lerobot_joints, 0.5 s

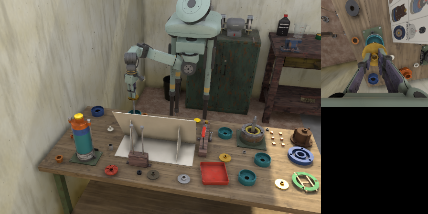R joints 86 107 -76 94 -72 102 -65, 630 -305 249, 0 0 -100, 97 -24 0, 19. Torso joints 618. Base. Camera 2135 210 1142, -83 -18 -53, -21 98 0
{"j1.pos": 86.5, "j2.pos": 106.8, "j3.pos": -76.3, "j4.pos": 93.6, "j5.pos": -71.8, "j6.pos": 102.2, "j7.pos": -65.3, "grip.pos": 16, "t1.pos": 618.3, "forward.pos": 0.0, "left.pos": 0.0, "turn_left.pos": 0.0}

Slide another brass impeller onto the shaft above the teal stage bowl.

{"j1.pos": 87.1, "j2.pos": 104.8, "j3.pos": -78.1, "j4.pos": 95.8, "j5.pos": -73.6, "j6.pos": 100.0, "j7.pos": -64.2, "grip.pos": 13, "t1.pos": 618.3, "forward.pos": 0.1, "left.pos": 0.1, "turn_left.pos": 0.0}
